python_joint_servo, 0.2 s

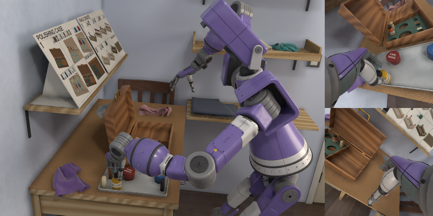R joints 25 146 -57 129 69 15 49, 310 -454 232, 0 0 -100, 100 0 0, 96, tips 15 -12 123, 21 106 124, 4 106 125, -13 107 122. L joints 71 38 -49 79 80 -64 -40, 562 156 73, 0 0 -100, -45 89 0, 33, tips 15 -23 124, 24 -71 125, 6 -70 125, -10 -40 66. Torso joints 455. Base. Camera 367 1209 826, 3 -92 -39, -100 -5 5
right.servo_j([0.430, 2.551, -0.994, 2.245, 1.206, 0.260, 0.862])
right.gripper.move(0.096)
right.move_thumb(0.015, -0.012, 0.123)
right.move_index(0.021, 0.106, 0.124)
right.move_middle(0.004, 0.106, 0.125)
right.move_ring(-0.013, 0.107, 0.122)
left.servo_j([1.240, 0.671, -0.853, 1.383, 1.388, -1.121, -0.693])
left.gripper.move(0.033)
left.move_thumb(0.015, -0.023, 0.124)
left.move_index(0.024, -0.071, 0.125)
left.move_middle(0.006, -0.070, 0.125)
left.move_ring(-0.010, -0.040, 0.066)
torso.move(0.455)
base.move(0.000, 0.000, 0.000)

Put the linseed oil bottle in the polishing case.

left.gripper.move(0.028)
left.move_thumb(0.015, -0.026, 0.124)
left.move_index(0.024, -0.068, 0.125)
left.move_middle(0.006, -0.067, 0.125)
left.move_ring(-0.010, -0.040, 0.065)
